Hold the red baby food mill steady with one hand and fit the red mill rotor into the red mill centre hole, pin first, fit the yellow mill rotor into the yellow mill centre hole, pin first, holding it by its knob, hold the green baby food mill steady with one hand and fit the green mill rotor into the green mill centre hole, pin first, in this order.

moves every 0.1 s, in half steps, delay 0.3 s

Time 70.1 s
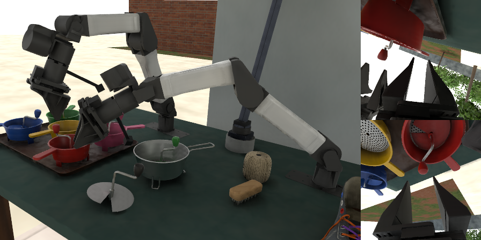C518 R412563452468593485550503413046 L434569433414545477535519408043

R475490626499524494500 L626464503489528467500
R473494626499524494500 L639480502491528467500
R469496626499524492500 L645490501491526469500
R467500625499524492500 L645498501493526469500
R467502627499524492500 L645502501495526469500
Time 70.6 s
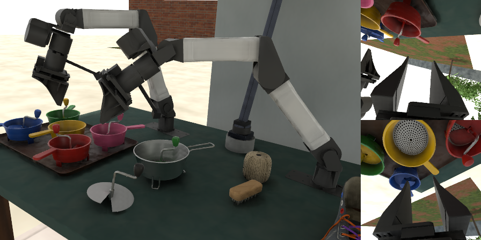C518 R406561477470595492533502405046 L455555434422561488519505402046

R467506623499522494500 L640510502497528470500
R466514619498522496500 L635522500497528472500
R469524609497522494500 L621536498499526474500
R474536594497520492500 L599546496498522480500
R483536571499514494500 L571540497499518486500
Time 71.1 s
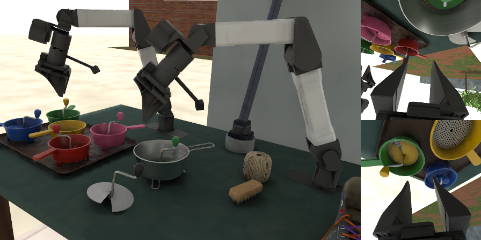C518 R398561503473596496515500401046 L484556436436576500499499400046

R490524541498508496500 L542524498
hold
hold
hold
R498520496500498500500
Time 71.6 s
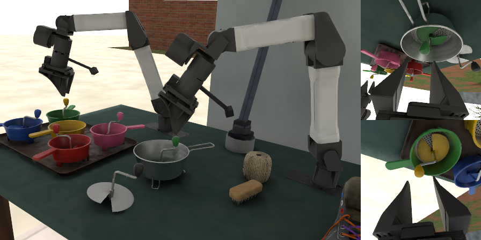C518 R394566519476597498503499400046 L500564436446584507485499401046

R497530490
R497546492500500498500
R497554494500500496500
R496552496
R499548494
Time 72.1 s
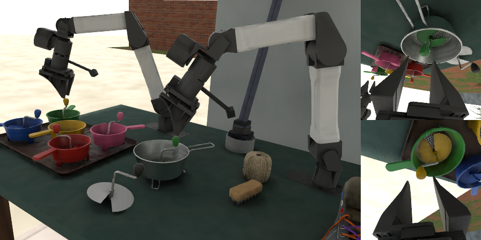C518 R394569519476597498503499400046 L500564436447584507485499401046

R501534494
hold
hold
R502516498500500496460
R502516498500500496460
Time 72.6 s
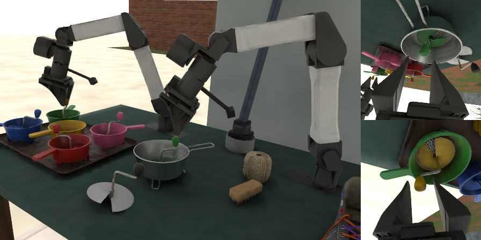C518 R393575519476597498503499400046 L500564436447584507485499401046

R502514496500500496465
hold
R502510498
R500498498
R498482496500500498500
R498468496
R498462496
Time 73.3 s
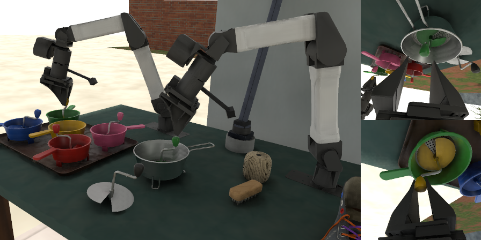C518 R393576519477597498503499400019 L500564436447584507485499401046

R498472496
hold
hold
hold
R497476494500498500500
